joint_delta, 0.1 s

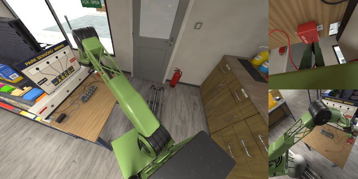R joints -10 58 80 -50 35 99, 1078 76 917, 34 -38 -86, 74 67 0, 10. Torso joints 734. Base. Camera 7 155 1652, 56 -33 -76, -51 -86 0

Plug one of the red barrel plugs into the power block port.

R500504504486494513490 B500500500
